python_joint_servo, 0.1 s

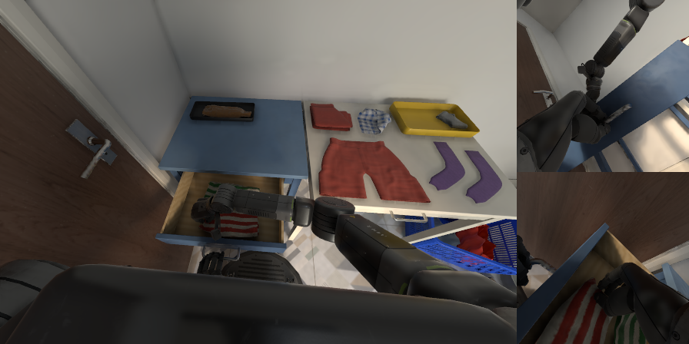R joints 44 -6 -89 75 47 -47 -13, 278 231 694, 5 0 -100, -5 100 0, 0, tips 21 44 122, 24 59 127, 3 55 125, -13 49 122, -27 51 110. L joints -32 25 -50 82 -132 -82 139, 152 152 690, 89 2 -45, -45 2 -89, 0, tips 15 -41 124, 20 -50 125, 4 -45 123, -14 -49 123, -29 -52 110. Torso joints 297. Base. Head 5 55. Camera 79 8 1375, 54 5 -84, 9 -100 0
right.servo_j([0.773, -0.104, -1.551, 1.305, 0.823, -0.819, -0.225])
right.gripper.move(0.000)
right.move_thumb(0.021, 0.044, 0.122)
right.move_index(0.024, 0.059, 0.127)
right.move_middle(0.003, 0.055, 0.125)
right.move_ring(-0.013, 0.049, 0.122)
right.move_little(-0.027, 0.051, 0.110)
left.servo_j([-0.564, 0.430, -0.872, 1.431, -2.307, -1.427, 2.419])
left.gripper.move(0.000)
left.move_thumb(0.015, -0.041, 0.124)
left.move_index(0.020, -0.050, 0.125)
left.move_middle(0.004, -0.045, 0.123)
left.move_ring(-0.014, -0.049, 0.123)
left.move_little(-0.029, -0.052, 0.110)
torso.move(0.297)
base.move(0.000, 0.000, 0.000)
head.move(0.087, 0.958)

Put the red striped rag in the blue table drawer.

right.servo_j([0.772, -0.113, -1.551, 1.298, 0.821, -0.820, -0.223])
right.move_thumb(0.017, 0.051, 0.118)
right.move_index(0.021, 0.052, 0.123)
right.move_middle(0.004, 0.058, 0.123)
right.move_ring(-0.013, 0.060, 0.123)
right.move_little(-0.029, 0.060, 0.111)
left.servo_j([-0.566, 0.429, -0.875, 1.427, -2.305, -1.437, 2.438])
left.move_thumb(0.017, -0.073, 0.108)
left.move_index(0.019, -0.030, 0.116)
left.move_middle(0.005, -0.040, 0.120)
left.move_ring(-0.013, -0.047, 0.122)
left.move_little(-0.026, -0.045, 0.107)
